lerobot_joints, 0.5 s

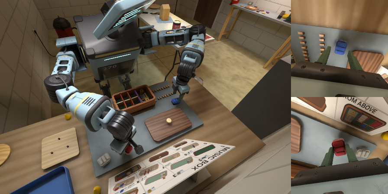R joints 131 15 -101 53 -77 90 3, 658 -145 81, 0 0 -100, 56 -83 0, 37. L joints 146 48 -115 107 104 -80 137, 499 253 72, 0 1 -100, 99 -12 0, 54. Torso joints 362. Base. Camera 880 -180 681, -57 31 -76, 45 89 3
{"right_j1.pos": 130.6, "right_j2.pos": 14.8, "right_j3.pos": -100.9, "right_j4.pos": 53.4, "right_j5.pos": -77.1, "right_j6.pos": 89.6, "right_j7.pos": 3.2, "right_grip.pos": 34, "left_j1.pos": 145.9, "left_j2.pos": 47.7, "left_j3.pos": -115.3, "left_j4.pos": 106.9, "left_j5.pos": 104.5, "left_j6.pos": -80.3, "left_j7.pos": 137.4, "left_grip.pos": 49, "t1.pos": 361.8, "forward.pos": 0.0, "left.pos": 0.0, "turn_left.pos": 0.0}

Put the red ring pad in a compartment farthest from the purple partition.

{"right_j1.pos": 138.6, "right_j2.pos": 23.4, "right_j3.pos": -102.2, "right_j4.pos": 80.9, "right_j5.pos": -72.3, "right_j6.pos": 88.6, "right_j7.pos": 34.0, "right_grip.pos": 30, "left_j1.pos": 146.4, "left_j2.pos": 47.6, "left_j3.pos": -115.7, "left_j4.pos": 106.9, "left_j5.pos": 104.7, "left_j6.pos": -80.2, "left_j7.pos": 137.3, "left_grip.pos": 49, "t1.pos": 360.7, "forward.pos": -0.1, "left.pos": 0.0, "turn_left.pos": 0.0}
